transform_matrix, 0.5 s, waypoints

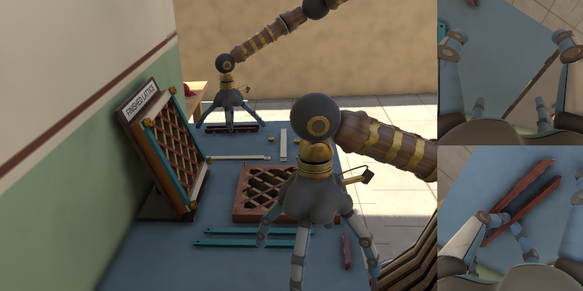R 762 -428 23, 0 0 -100, -1 100 0, 6, tips 0 -13 178, 139 0 163, 0 12 179, -141 0 160. L 479 561 170, 0 0 -100, -94 34 0, 195, tips 0 110 179, 110 0 179, 0 -110 179, -110 0 179. Base. Camera 527 1216 713, 16 -89 -42, -99 -14 -9
right matrix: -1.000 -0.005 -0.001 0.762 -0.005 1.000 0.002 -0.428 0.001 0.002 -1.000 0.023; gripper: 0.006; thumb: 0.000 -0.013 0.178; index: 0.139 0.000 0.163; middle: 0.000 0.012 0.179; ring: -0.141 0.000 0.160
left matrix: -0.339 -0.941 -0.002 0.479 -0.941 0.339 0.003 0.561 -0.002 0.003 -1.000 0.170; gripper: 0.195; thumb: 0.000 0.110 0.179; index: 0.110 0.000 0.179; middle: 0.000 -0.110 0.179; ring: -0.110 0.000 0.179
base: 0.000 0.000 0.000

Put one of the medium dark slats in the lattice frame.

right matrix: -1.000 -0.005 -0.002 0.763 -0.005 1.000 0.002 -0.428 0.002 0.002 -1.000 0.031; gripper: 0.000; thumb: 0.000 0.001 0.170; index: 0.142 0.000 0.161; middle: 0.000 -0.008 0.166
left matrix: -0.339 -0.941 -0.002 0.479 -0.941 0.339 0.003 0.561 -0.002 0.002 -1.000 0.170
